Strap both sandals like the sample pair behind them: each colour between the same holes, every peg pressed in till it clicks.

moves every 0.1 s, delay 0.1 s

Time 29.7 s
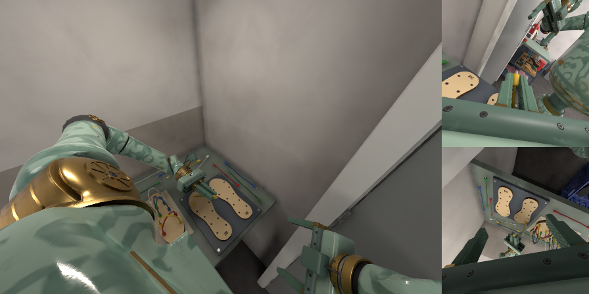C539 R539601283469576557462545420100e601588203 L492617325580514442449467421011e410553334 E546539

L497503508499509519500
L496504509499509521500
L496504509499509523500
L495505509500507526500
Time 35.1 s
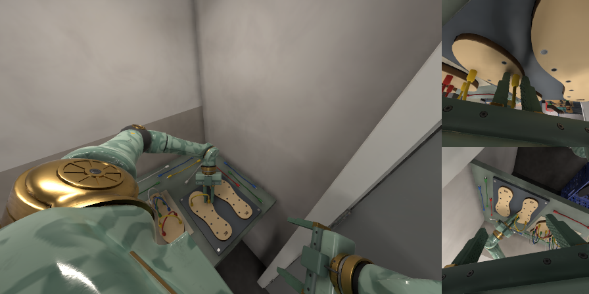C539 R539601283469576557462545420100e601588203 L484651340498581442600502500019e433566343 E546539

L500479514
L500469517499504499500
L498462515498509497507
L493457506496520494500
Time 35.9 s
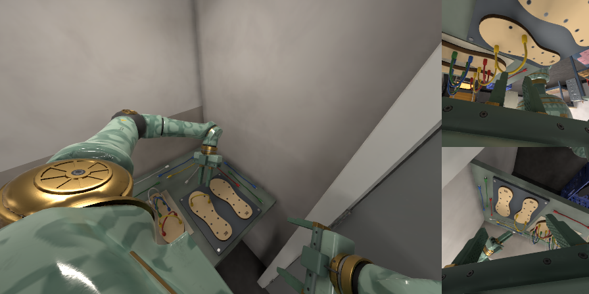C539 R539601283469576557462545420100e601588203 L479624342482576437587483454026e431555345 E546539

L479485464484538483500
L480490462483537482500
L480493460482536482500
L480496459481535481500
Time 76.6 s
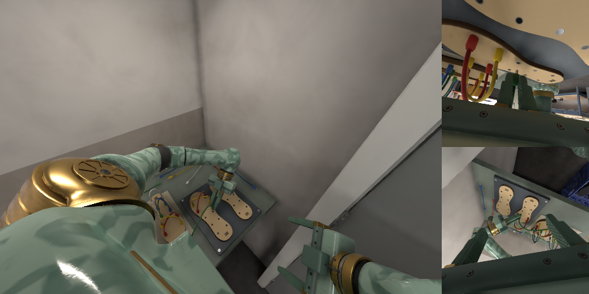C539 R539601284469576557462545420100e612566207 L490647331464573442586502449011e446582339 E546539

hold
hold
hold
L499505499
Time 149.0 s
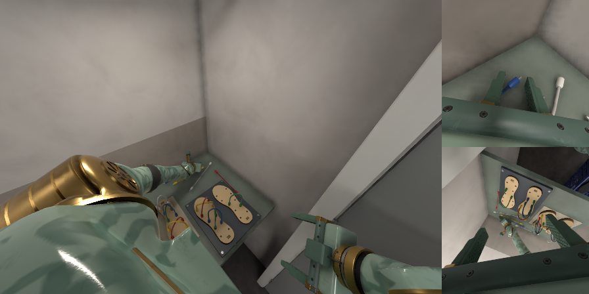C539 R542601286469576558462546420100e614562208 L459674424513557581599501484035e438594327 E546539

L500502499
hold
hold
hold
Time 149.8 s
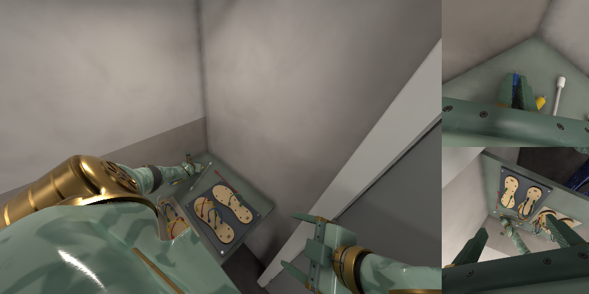C539 R542601286469576558462546420100e614562208 L459674424513557581599501484011e439595327 E546539

hold
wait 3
L501500500500500500500
L501497501
L501493501
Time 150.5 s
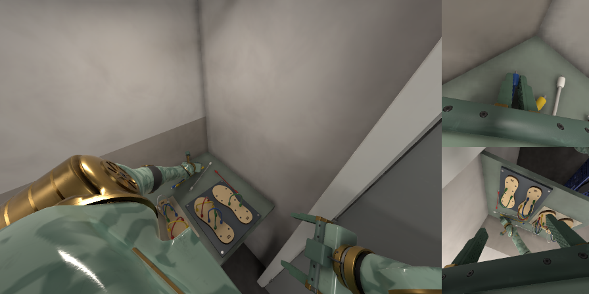C539 R542601286469576558462546420100e614562208 L459674424513557581599501484011e439594327 E546539

L501489500
L500482499
L502474499
L505470497497500501500
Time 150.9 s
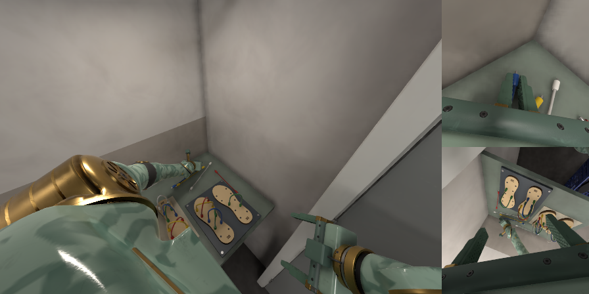C539 R542601286469576558462546420100e614562208 L460669424513556582599501484011e433590329 E546539

L509470495494500502500
L512470494492500503500
L514471492490501504500
L516473490488501504500
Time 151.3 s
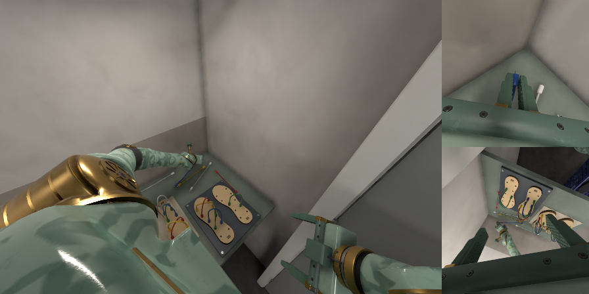C539 R542601286469576558462546420100e614562208 L463657422511562578599502485011e425577334 E546539

L518474489487500504500
L522475487485500505500
L526476484482501505500
L530477479479501505500
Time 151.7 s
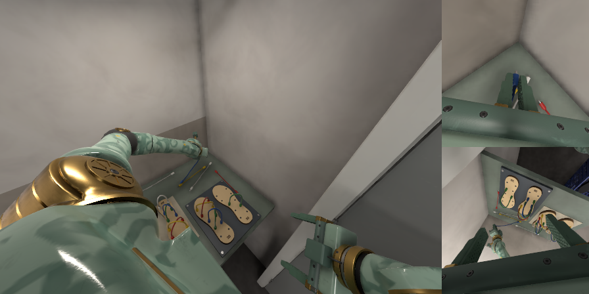C539 R542601286469576558462546420100e614562208 L470646417506576564599506484011e424566339 E546539

L533479474476500504500
L538482467472499503500
L541486461469497501500
L542492455468493498500
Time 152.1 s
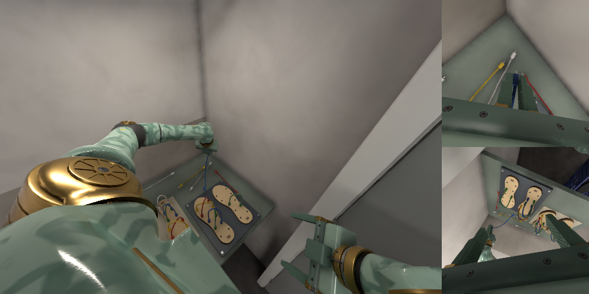C539 R542601286469576558462546420100e614562208 L481639408501592540598506482011e431564343 E546539

L541498451469489496500
L537505449470485495500
L534511449472481495500
L530518449474478495500
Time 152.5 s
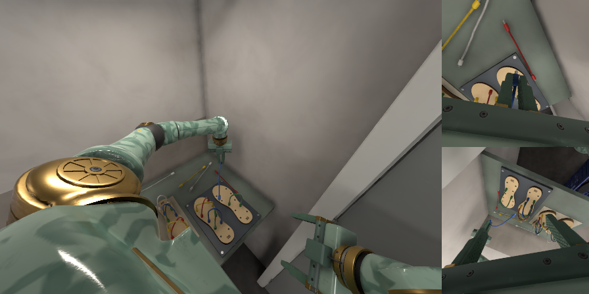C539 R542601286469576558462546420100e614562208 L500637386504599490600495497011e444567346 E546539

L527524450475477496500
L523529455478477498500
L519532461482479500500
L513530473487484500500
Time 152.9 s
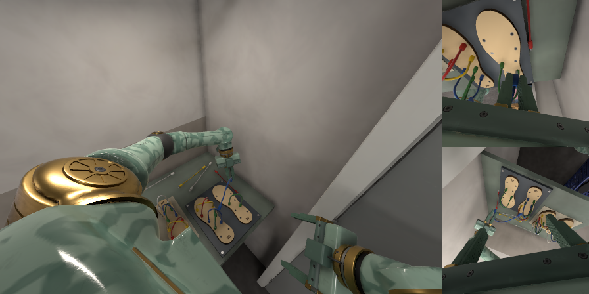C539 R542601286469576558462546420100e614562208 L512647365518590460595495531011e450575343 E546539

L508526483492489500500
L504523491496493500500
L502521495498496500500
L500513497
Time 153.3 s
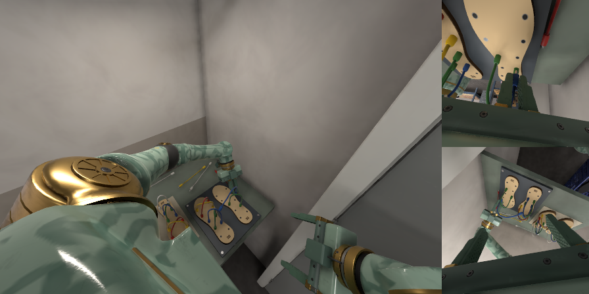C539 R542601286469576558462546420100e614562208 L516658357525584451588501548011e453582340 E546539

L500504499500500501500
hold
hold
L500506500500500499500
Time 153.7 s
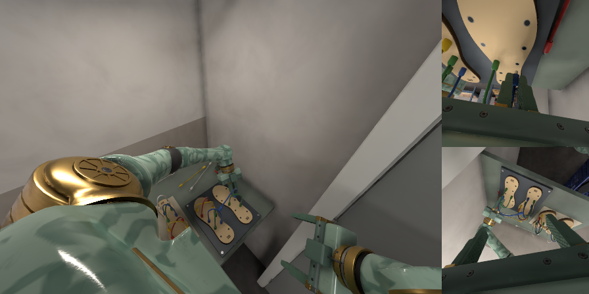C539 R542601286469576558462546420100e614562208 L516663356526583451587502549011e455584338 E546539

L499511500
L499510500
L500507500
L500505499
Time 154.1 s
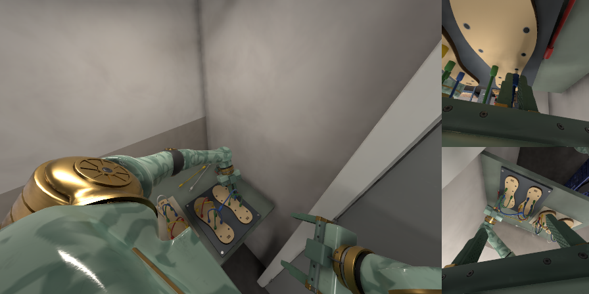C539 R542601286469576558462546420100e614562208 L516666356527583451587501549011e457586337 E546539

L500504499
hold
L499503500
hold
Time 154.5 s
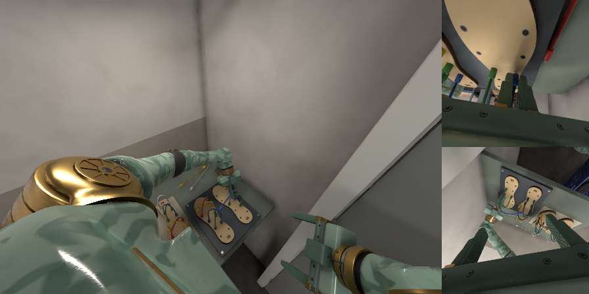C539 R542601286469576558462546420100e614562208 L516667356527583451587501549011e459586337 E546539

hold
L499507499
L499510499
L500513499
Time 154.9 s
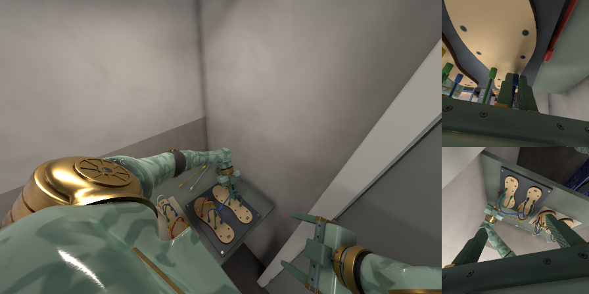C539 R542601286469576558462546420100e614562208 L516667356527583450587501549011e459586337 E546539

L500513499
hold
hold
L499505499
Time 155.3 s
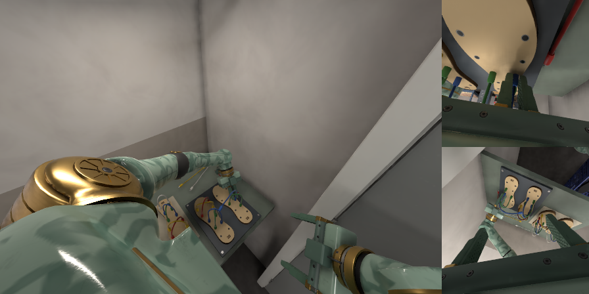C539 R542601287469576558462546420100e614562209 L516669356527582450587501549011e462587337 E546539

L499502499501500501510
L500502499501500500508
hold
hold
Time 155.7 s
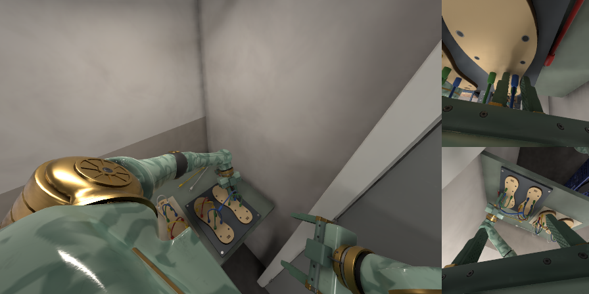C539 R542601286469576558462546420100e614562208 L516670355527583450587501549019e460587336 E546539

L499497501
L496489507e495491506
L493478512500499501500
L490469513497496505500
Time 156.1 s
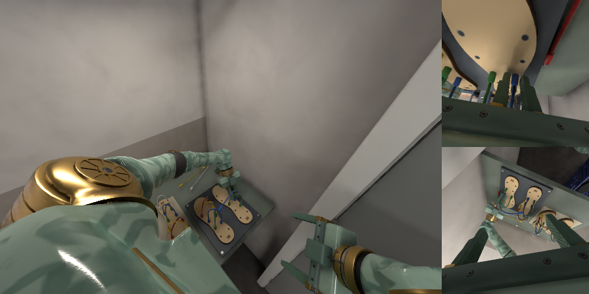C539 R542601286469576558462546420100e614562208 L515668357527583451587501549019e459586337 E546539

L488464510493492510507
L487465503490487516500
L486469495489483521500
L486474489489480523500
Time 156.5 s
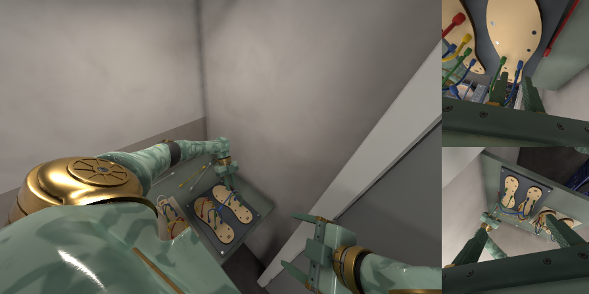C539 R542601286469576558462546420100e614562208 L511654361522582447579517559026e454579342 E546539

L487477486489479524500
L488480483489479525500
L489482481490478526500
L491484480492476526500
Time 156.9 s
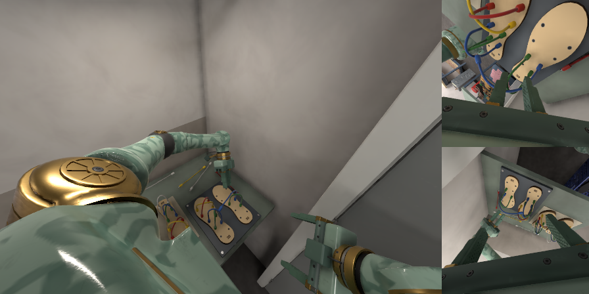C539 R542601286469576558462546420100e614562208 L505644355511579440546550573026e450572345 E546539

L494486478494474526500
L496487476495472526500
L498488476495470525500e487485503
L502490475496468524500
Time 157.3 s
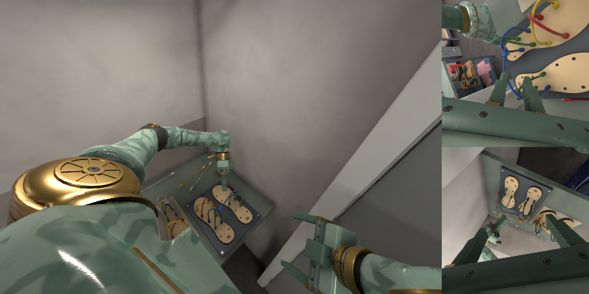C539 R542601286469576558462546420100e614562208 L502638346506576436494565576026e444567346 E546539

L506492474497466523500
L510495473497464522500
L514497473497462521500
L519500473496461519500
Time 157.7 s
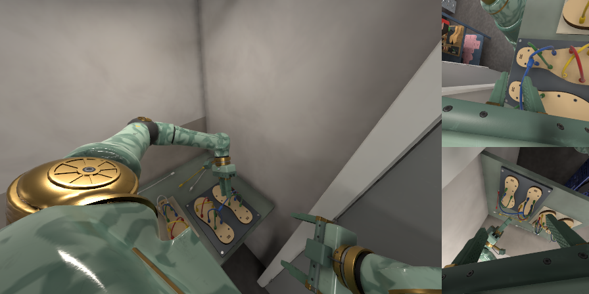C539 R542601286469576558462546420100e614562208 L505635335512576436438556555026e438562346 E546539

L524504473496461517500
L528511472496463514500
L531516473496467511500
L527520478496479507500
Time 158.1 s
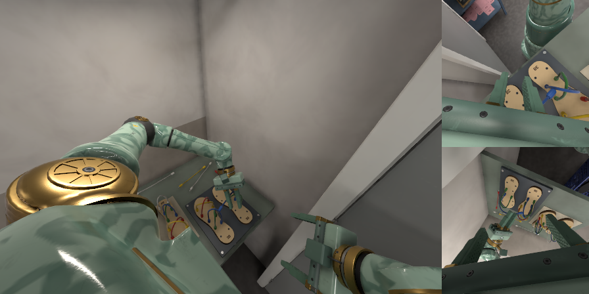C539 R542601286469576558462546420100e614562208 L513636325525578442409539514026e436562346 E546539

L520522484498491502500
L514524489500498500500
L509522492
L505514496
